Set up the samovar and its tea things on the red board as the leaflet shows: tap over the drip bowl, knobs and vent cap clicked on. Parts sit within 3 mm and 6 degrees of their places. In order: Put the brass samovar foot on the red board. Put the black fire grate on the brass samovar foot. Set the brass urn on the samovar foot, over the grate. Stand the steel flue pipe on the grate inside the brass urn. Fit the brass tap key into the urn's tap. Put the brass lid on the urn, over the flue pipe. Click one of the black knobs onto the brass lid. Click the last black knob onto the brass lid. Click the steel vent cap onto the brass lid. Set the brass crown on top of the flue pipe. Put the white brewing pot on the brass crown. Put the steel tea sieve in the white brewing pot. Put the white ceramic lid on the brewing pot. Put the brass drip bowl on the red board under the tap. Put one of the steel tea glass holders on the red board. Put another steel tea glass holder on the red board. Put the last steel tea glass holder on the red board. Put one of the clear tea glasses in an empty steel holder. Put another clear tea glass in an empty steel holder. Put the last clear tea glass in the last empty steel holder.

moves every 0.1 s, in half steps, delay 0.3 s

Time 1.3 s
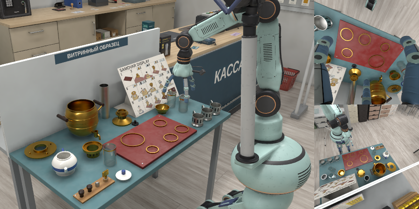C527 R531654586500600500426500433142t500418647i571541647m429541647e606552564

hold
B503502501
B510508505
B520515511
B529522515
B536527518
B540531521
B543533523
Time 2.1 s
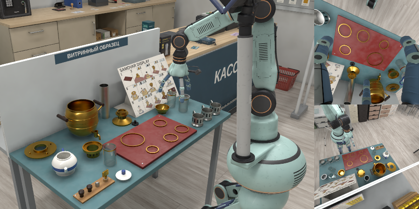C527 R520654585500600500428500430142t500418647i571541647m429541647e596552566

B543534523
B540531521
B535527518
B528521515
B520515511
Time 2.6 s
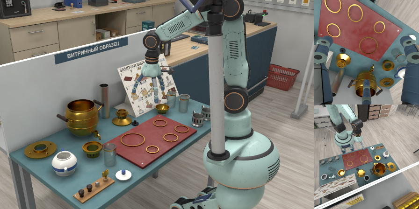C527 R489654582500600500434500425142t500418647i571541647m429541647e567552569

B511508506
hold
hold
hold
hold
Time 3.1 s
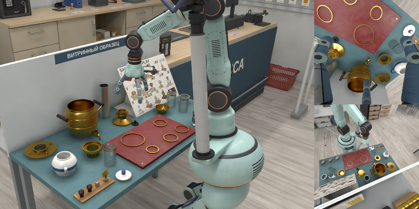C527 R476654580500600500437500422142t500418647i571541647m429541647e554552570

hold
hold
hold
R494512518t500505500i495497500m505497500
R486526537t500512500i490494500m510494500
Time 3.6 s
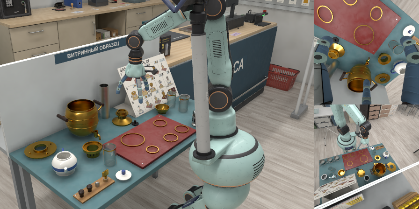C527 R477654580500600500437500422142t500418647i571541647m429541647e555552570

R478538553t500511500i490494500m510494500
R473546565t500509499i491495499m509495499
R472550571t500506500i491495500m509495500
R474550570t500505500i490495500m510495500
R472550571t500506500i490494500m510494500
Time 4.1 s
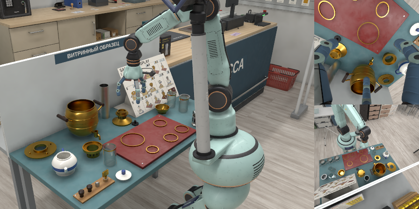C527 R473662591500600499437500422121t500431647i559534647m441534647e545555573

R471550572t500507500i490494500m510494500
R472550571t500508500i490494500m510494500
R472550571t500508500i491495500m509495500
R472550571t500508500i496498500m504498500
R471552572t500509500i497498500m503498500
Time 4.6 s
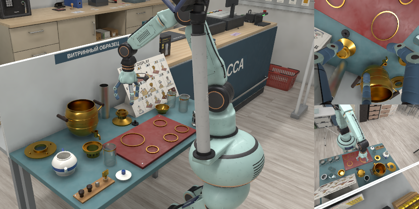C527 R465676611500600499437499422091t500441647i544525647m456525647e530562582

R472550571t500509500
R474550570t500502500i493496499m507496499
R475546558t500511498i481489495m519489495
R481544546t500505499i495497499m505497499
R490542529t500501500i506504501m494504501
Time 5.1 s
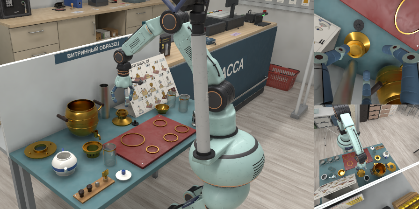C527 R458690631500600499437500422073t500453647i538522647m462522647e517575595

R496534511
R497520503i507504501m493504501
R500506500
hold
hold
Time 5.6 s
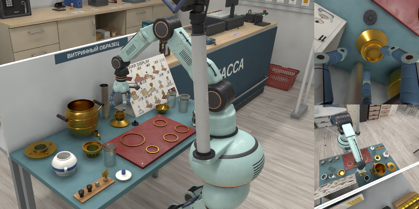C527 R455700638500600499437500422070t500456646i537522646m463522646e511583600

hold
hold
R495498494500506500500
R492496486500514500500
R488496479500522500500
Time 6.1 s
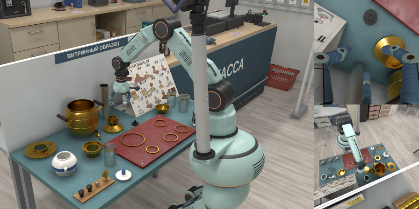C527 R455700638500600500437500422071t500456646i538522646m462522646e512582600

R486494473500528500500
R483492470500530500500
R482490468500532500500
R483492470500532500500
R484492467500532500500
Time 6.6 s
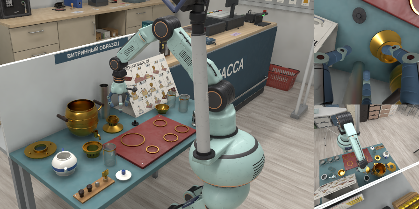C527 R452699632500600500422500438071t500456646i538522646m462522646e511581597

R484492467499534498500
R482492468499532498500
R483498473500528500500
R486506476500524500500
R493518485500516500500
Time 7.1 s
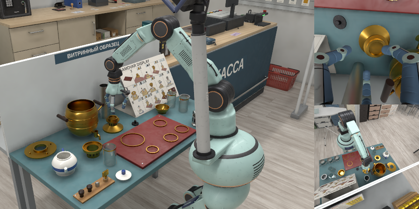C527 R447696623501600500406501465071t500456646i538522646m462522646e509581593

R498524494
R500518497
hold
R500500500
hold
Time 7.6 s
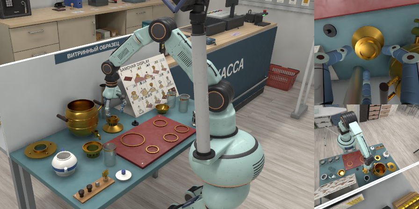C527 R445700619501600500403501477071t500456646i538522646m462522646e507582592

R500502500t500504500i496498500m504498500
R499516498498500501500t500506499i492496499m508496499
R499530498t500504500i496498500m504498500
R497532500t500504500i496498500m504498500
R499528498501500502500t500504501i497498501m503498501
Rt500504500
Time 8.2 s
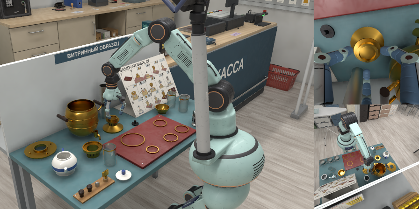C527 R445704619500600499403500477060t500461646i532519646m468519646e505584593

R500504500t500504500i496497500m504497500
Rt500505500i495497500m505497500
Ri500499500m505497500
Rt500501500i498499500m502499500
Rt500510497i486492495m512493495
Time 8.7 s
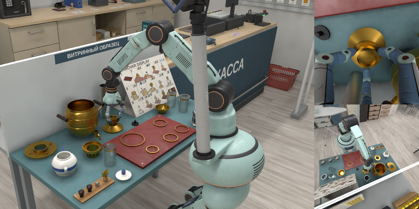C527 R445708619500600500403500477051t500466647i530517647m472516647e504586593

R500498500t500519493i475485489m523487489
R500484500t500524489i469482483m529483483
R500468500t500524490m529483484
R502462499t500523490i470482484m528484485
R505466496
R513474484
R526484469
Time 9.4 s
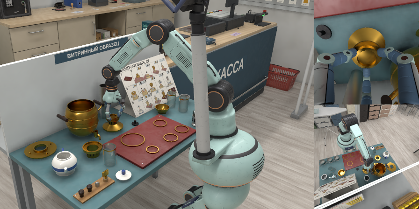C527 R445703619500600500403500477047t500469646i528517646m474515646e506583592

R542488451
R555486438
R564484426
R565484425497498500500
R565484425
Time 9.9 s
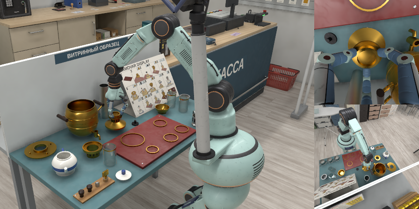C527 R452699610500600500403500477047t500469646i528517646m474515646e513574586

R562484430
R552488443
R539492456i471481484
R523504474499498498500
R512514486
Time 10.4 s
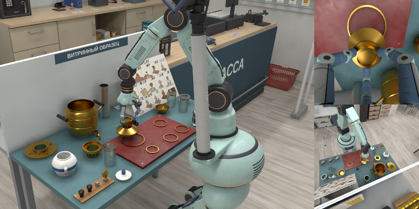C527 R469695590499600500403499476047t500469646i528517646m474515646e525564578

R503510495
hold
R500498500
hold
R500500500
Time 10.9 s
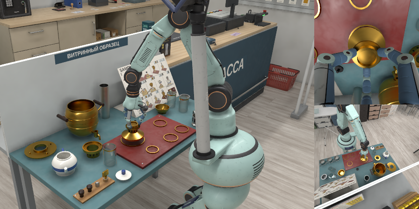C527 R474697585500600499403500475047t500469646i528517646m474515646e525563577

R500512503
R500524503
R501526502
R500522500
R500514500
R502510499
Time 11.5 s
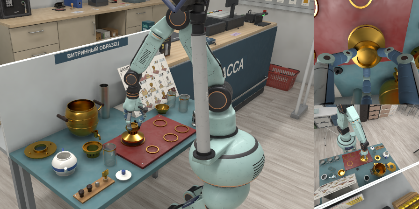C527 R474701585500600499403500475047t500469646i528517646m474515646e522566578

hold
hold
hold
R500502500t500517494i477484489m522488490
Rt500506498i492494497m508496497
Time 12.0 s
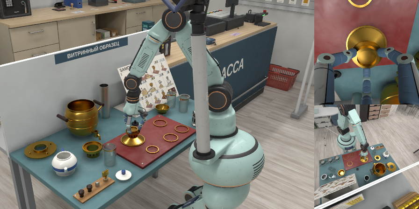C527 R474704585500600499403500475047t500469646i528517646m474515646e520567578

Rt500499500i501501500m499500500
Rt500497500i502502500m497501500
Rt500496500i503502500m496502500
hold
Rt500499500i502501500
Ri502501500m498501500
R500496500t500498500i504502500m495503500
R501480502t500497500i505502500m494504500
R500466503t500505501i496497501m504497501
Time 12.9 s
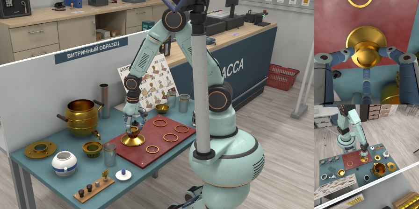C527 R474704585500600499403499475056t500464646i532519646m470517646e519567578

R499466506t500511500i490494500m509494500
R498474514t500512500m510494500
R499486534t500512500i489494500m510494500
R500498554t500504500i492495500m507496500
R500506577t500506498i491495497m508496497
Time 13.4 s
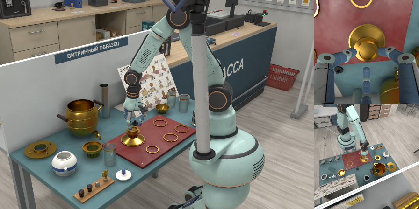C527 R474697587500600499403499475044t500472646i527515647m474515646e525564578

R498512594502500499500t500504500i496498500m504498500
R499520601t500505498i493496497m506496497
R499526601t500512495i484491492m515491493
R498528597503500500500t500502499i498499499m502499499
R499528591t500506498i493496497m507496497
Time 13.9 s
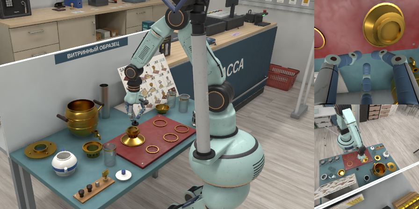C527 R474699608500600499403500475022t500481646i517510646m483510645e523568587

R499528575t500496502i504502503m497502503
R500528554t500504499i494497498m506497498
R501530530t500494503i508505504m492505504
R500530513
R500518503t500494503
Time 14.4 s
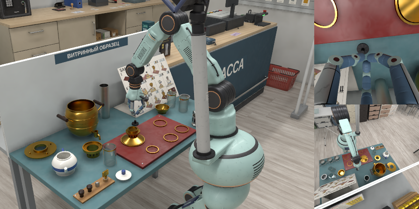C527 R474707631500600499403500475007t500487644i509505643m491505643e518576598

Rm497502502
R500500500
hold
R500504500t500501500m501499500
R500518500i500500501
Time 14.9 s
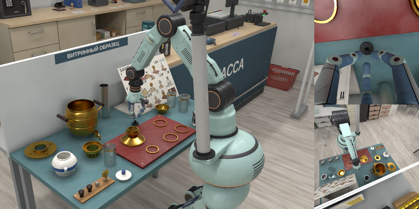C527 R474711632500600500403500475022t500481647i516510646m483510647e516579600

R500532500
R500534500
R500530500
R500516500
R500506500
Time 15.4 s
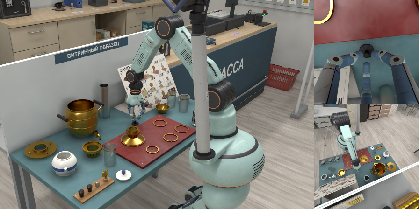C527 R474717632500600500403500475021t500482647i516510647m484509647e514582602

hold
Rt500505500i495497500m504498500
hold
Rt500505500i495497500m504497500
Rt500505500i495497499m505497500
Rt500503500i497498499
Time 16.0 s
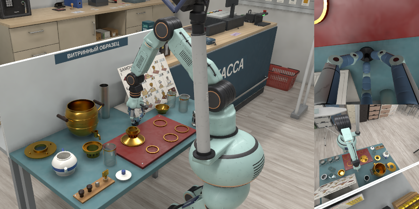C527 R474719632500600500403500475016t500484647i514508647m486508647e513584603

Rt500500499i499499499m505497500
Rt500504498i495496497m504498497
R500500500t500505497i493496496m505498496
Rt500505498i494497497m503499497
Rm503498498
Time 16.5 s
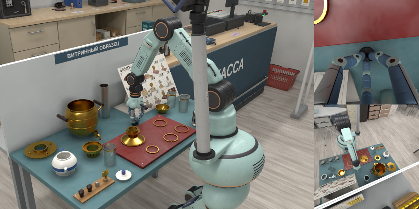C527 R474719632500600500403500475009t500487647i512507647m490505648e513584603

hold
hold
hold
R500496500
R500482500
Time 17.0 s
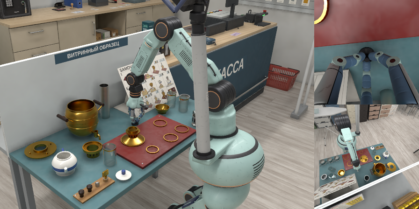C527 R474719632500600500403500475008t500488647i511507647m490506646e513584603

R500468500
R500464497
R501466489501500502500
R500468472
R501468450503500503500
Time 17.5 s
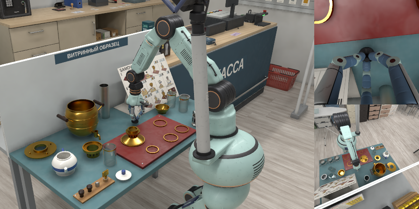C527 R474713632500600500403500475008t500488647i511507647m490506646e515580601

R502460429504500505500
R502450413504500505500
R502446406504500505500
R502448403505498506500i495495497m504497498
R502456401505498506500i494495497m505497498
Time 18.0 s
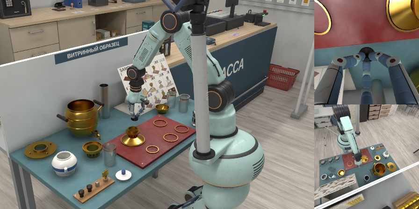C527 R474702617496600504403497475008t500488647i511507647m490506646e522569590

R502470401504500505500t500505498m505497497
R502484413504500505500
R502498435503498503500
R500512459500498503500t500504498i495496497m504498498
R500520477
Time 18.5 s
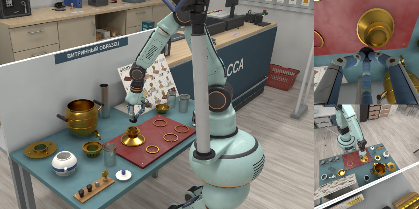C527 R474692591491599510404493474008t500488647i511506647m490505646e532560576

R500516490
Rm503498498
hold
hold
R501506502
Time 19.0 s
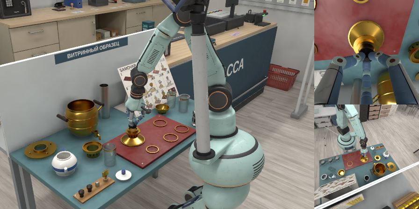C527 R474695584489599510404492474008t500488647i511506647m490506646e529561574

R501512502500502497500
R501514502
R500512500
R503508497
R505504496
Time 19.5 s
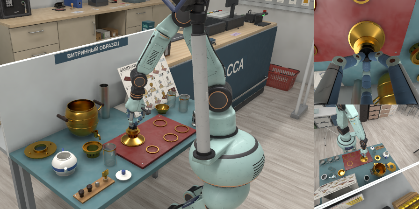C527 R474697585491599510404493474008t500488647i511506647m490506646e528562575

R500506500495500494500
R497508505487500487500
R493510508483500483500
R492510506485500484500
R495506504490500490500
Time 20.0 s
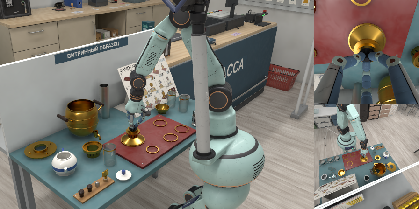C527 R475700585495600505403497475008t500488647i511507647m490506646e525563576

hold
hold
Rt500503499i496497498m502498499
Rt500501500i499499500m501499500
Rt500499500i501501500m499501500
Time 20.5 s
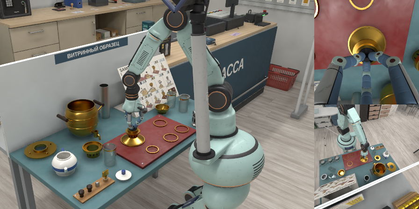C527 R474701585503600497403502475009t500488647i511507647m489506646e521566578

Rt500497500i503502500m497502500
Rt500496500i503502500m496502500
Rt500497500i503501500m498501500
Rt500498500m498501500
hold
R500496500
R500480500
R500464500t500495499i504502499m495503500
R496462501t500483499i514508499m485509500
